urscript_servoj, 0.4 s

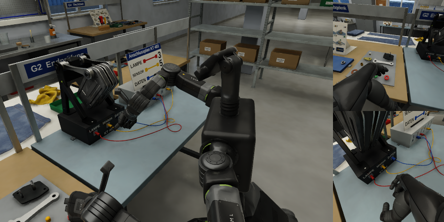R joints 109 19 -95 106 -113 97 0, 525 -27 144, 53 41 -74, 22 -91 -34, 24, tips 17 20 106, 16 74 108, 6 43 74, -10 40 66, -21 39 60. L joints 89 107 -74 121 -66 48 -147, 380 371 171, 11 -63 -76, -98 -17 0, 96, tips 15 12 123, 21 -106 124, 4 -106 125, -13 -107 122, -28 -104 102. Torso joints 238. Base. Camera 20 753 757, 27 -82 -50, -95 -31 0
servoj([1.9108, 0.3359, -1.6542, 1.8469, -1.9636, 1.6986, -0.0072]) # right
rq_move(191) # right
set_thumb([0.017, 0.020, 0.106]) # right
set_index([0.016, 0.074, 0.108]) # right
set_middle([0.006, 0.043, 0.074]) # right
set_ring([-0.010, 0.040, 0.066]) # right
set_little([-0.021, 0.039, 0.060]) # right
servoj([1.5616, 1.8723, -1.2961, 2.1146, -1.1547, 0.8359, -2.5681]) # left
rq_move(0) # left
set_thumb([0.015, 0.012, 0.123]) # left
set_index([0.021, -0.106, 0.124]) # left
set_middle([0.004, -0.106, 0.125]) # left
set_ring([-0.013, -0.107, 0.122]) # left
set_little([-0.028, -0.104, 0.102]) # left
set_torso([0.238])
set_base([0.000, 0.000, 0.0000])

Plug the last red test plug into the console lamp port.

halt
